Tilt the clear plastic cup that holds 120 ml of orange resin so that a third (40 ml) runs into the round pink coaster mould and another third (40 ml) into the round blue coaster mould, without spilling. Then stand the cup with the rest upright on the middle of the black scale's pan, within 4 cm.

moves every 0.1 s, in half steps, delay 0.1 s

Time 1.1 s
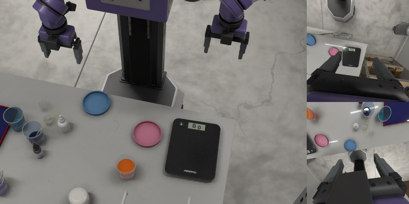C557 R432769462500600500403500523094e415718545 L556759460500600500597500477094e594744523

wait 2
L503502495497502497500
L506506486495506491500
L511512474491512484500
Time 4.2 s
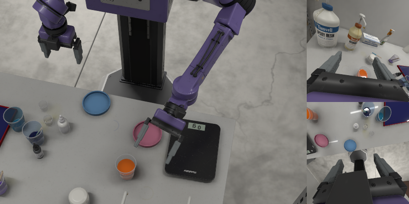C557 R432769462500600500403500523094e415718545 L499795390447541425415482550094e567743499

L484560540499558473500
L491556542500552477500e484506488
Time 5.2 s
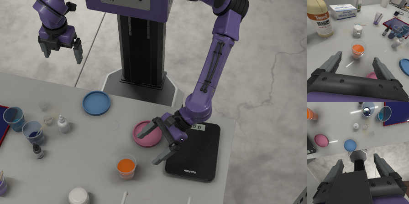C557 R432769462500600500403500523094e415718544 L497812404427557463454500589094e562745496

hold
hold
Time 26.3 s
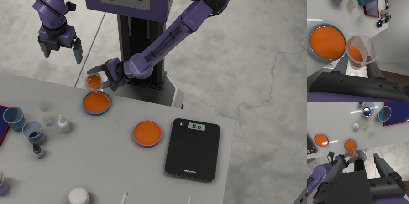C557 R432769462500600500403500523094e415718544 L447824481419556516459426553052e548736498

hold
hold
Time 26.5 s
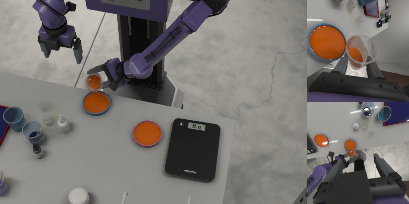C557 R432769462500600500403500523094e415718544 L447824481419556516459426553052e548736498

L499500498494500500500
L499500498487500499500
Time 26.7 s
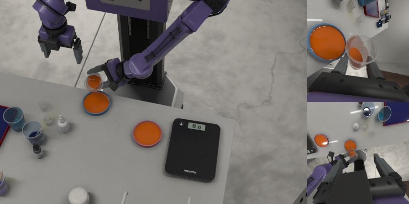C557 R432769462500600500403500523094e415718544 L447824481419556516459426554052e548736498

L501498496474500497500
L502496493465500495500
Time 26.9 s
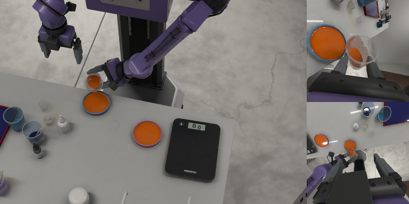C557 R432769462500600500403500523094e415718544 L447824481419557514459428555052e549736498

L510492485457500496500
L523488472455500496500
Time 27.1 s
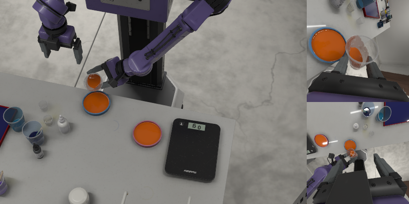C557 R432769462500600500403500523094e415718544 L447824481420559507458435564052e551735499

L553488452457500496500
L578488432462500497500
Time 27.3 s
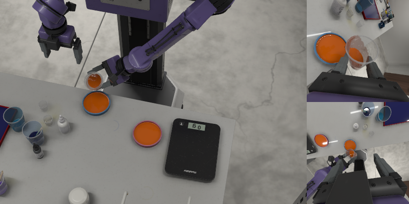C557 R432769462500600500403500523094e415718545 L449823478420561499457445572052e556736500

L598492422465500495500
L603494416472500496500
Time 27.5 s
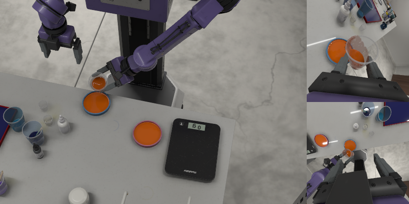C557 R432769462500600500403500523094e415718545 L454822474421561494457452576052e559735501

L605498418476500496500
L605498416479500498500
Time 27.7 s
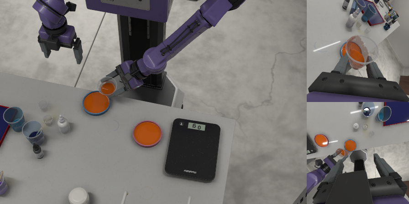C557 R432769462500600500403500523094e415718545 L463821467422561488456460580052e564735504

L607500417480500497500
L607502415480500497500
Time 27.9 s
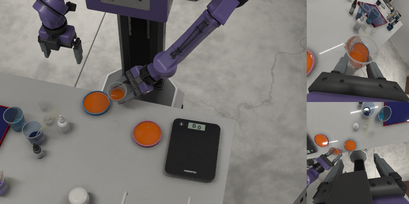C557 R432769462500600500403500523094e415718545 L474821459422561484456466583052e570735507

L609502416480500497500
L607504417480500497500
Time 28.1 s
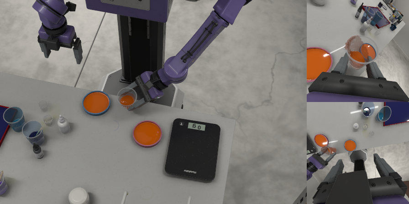C557 R432769462500600500403500523094e415718545 L480821453422560481456470585052e572735508

L607502417483500499500
L605502416483500499500
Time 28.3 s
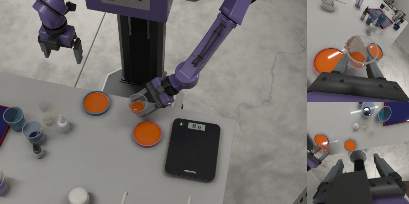C557 R432769462500600500403500523094e415718545 L492821445423559477456477587052e577738509

L607502415483498499500
L607504417482498497500
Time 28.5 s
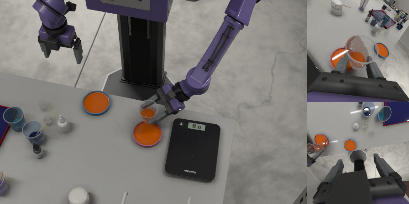C557 R432769462500600500403500523094e415718545 L501822438423558474456481588052e579740509

L607504417482498497500
L605504418482500497500
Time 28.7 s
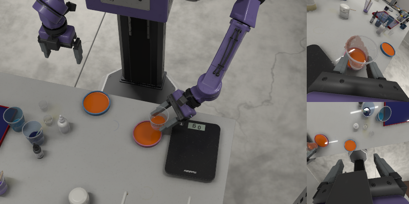C557 R432769462500600500403500523094e415718545 L508822433423558472456484588052e580741509

L603506416480500497500
L600510419480500497500
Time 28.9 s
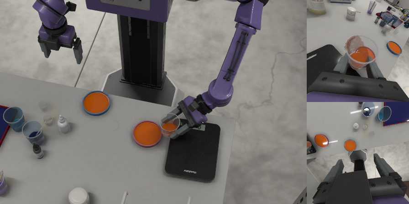C557 R432768462500600500403500523094e415718545 L519822424424557468456491589052e582746508

L586520431483500499500
L570528447487498499500
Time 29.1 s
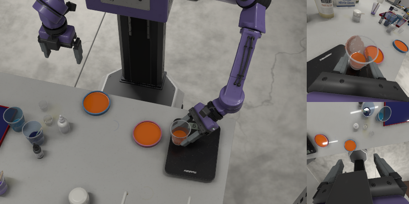C557 R432769462500600500403500523094e415718545 L525823419424556466456495590052e583748507

L542534467
L520534484
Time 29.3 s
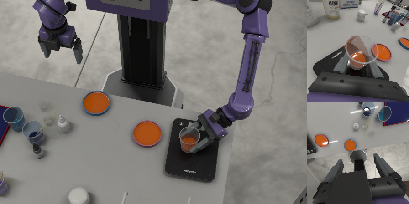C557 R432769462500600500403500523094e415718545 L533826413424554463456499590052e584754505

L505526494
L500516500
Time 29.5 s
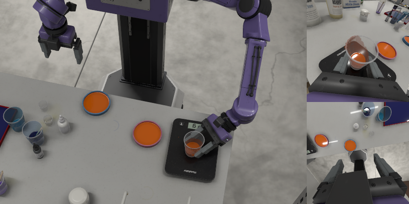C557 R432769462500600500403500523094e415718545 L534828412424554463455499590052e584755504

hold
hold
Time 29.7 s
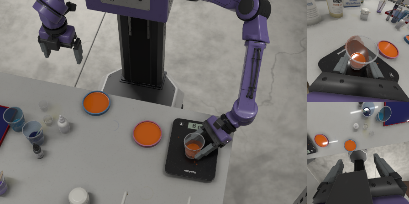C557 R432769462500600500403500523094e415718545 L534830412425554462455500589052e584756503

hold
hold
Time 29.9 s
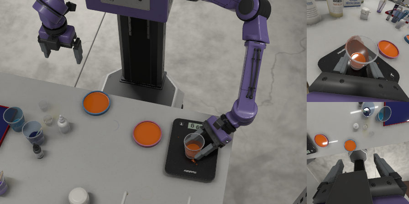C557 R432769462500600500403500523094e415718545 L534830412425554462455500589052e584756504

hold
L500500500500500500540
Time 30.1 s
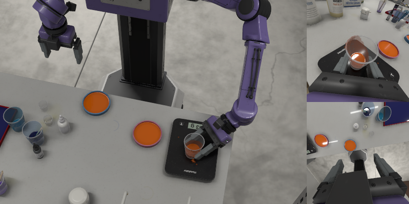C557 R432769462500600500403500523094e415718544 L534830412425554462455500589052e584756504

L500500500500500500540
L500500500500500500533
